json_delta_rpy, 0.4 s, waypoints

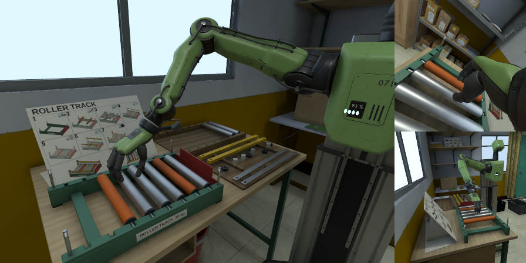R 524 -421 114, 12 0 -99, 99 -1 12, 38, tips 15 21 124, 21 73 126, 4 75 126, -13 73 121. Base. Camera 723 98 445, -62 -71 -34, -76 65 4

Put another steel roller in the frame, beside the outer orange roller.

{"arm": {"position": {"x": -2.2, "y": -0.4, "z": 36.0}, "rotation": {"roll": -0.3, "pitch": 0.9, "yaw": -0.3}, "grip": 0.38, "thumb": {"thumb_x": -0.1, "thumb_y": 0.3, "thumb_z": 0.0}, "index": {"index_x": 0.0, "index_y": -0.1, "index_z": 0.0}, "middle": {"middle_x": 0.0, "middle_y": -1.7, "middle_z": -0.4}, "ring": {"ring_x": 0.1, "ring_y": -0.7, "ring_z": 0.0}}, "base": {"forward": -0.1, "left": 0.0, "turn_left": 0.0}}
